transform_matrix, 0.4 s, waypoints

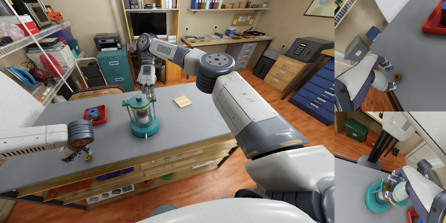R 583 -66 230, 0 -1 -100, -94 35 0, 20, tips 15 29 124, 24 64 125, 6 63 125, -10 40 66, -22 39 59. L 449 299 55, -1 0 -100, -26 -97 0, 37, tips 15 -21 125, 23 -73 125, 6 -73 125, -10 -40 66, -21 -39 60. Base. Camera 128 -21 568, 68 -18 -71, -26 -97 0
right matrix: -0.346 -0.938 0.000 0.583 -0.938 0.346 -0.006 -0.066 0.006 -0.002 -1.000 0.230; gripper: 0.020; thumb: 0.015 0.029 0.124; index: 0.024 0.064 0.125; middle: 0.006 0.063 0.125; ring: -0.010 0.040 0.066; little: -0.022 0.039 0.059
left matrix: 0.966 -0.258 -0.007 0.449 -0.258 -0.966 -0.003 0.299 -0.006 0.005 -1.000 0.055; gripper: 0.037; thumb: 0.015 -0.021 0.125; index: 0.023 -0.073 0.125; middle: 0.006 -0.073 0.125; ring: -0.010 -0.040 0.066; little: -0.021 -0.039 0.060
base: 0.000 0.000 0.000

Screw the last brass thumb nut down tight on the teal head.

right matrix: -0.838 -0.546 -0.001 0.582 -0.546 0.838 0.000 -0.066 0.001 0.001 -1.000 0.229; gripper: 0.002; thumb: 0.018 0.056 0.115; index: 0.022 0.050 0.121; middle: 0.005 0.050 0.120; ring: -0.010 0.040 0.062; little: -0.021 0.040 0.056
left matrix: 0.966 -0.258 -0.008 0.449 -0.258 -0.966 -0.003 0.299 -0.007 0.005 -1.000 0.056; thumb: 0.015 -0.020 0.125; middle: 0.006 -0.074 0.126; ring: -0.010 -0.040 0.065; little: -0.022 -0.040 0.058
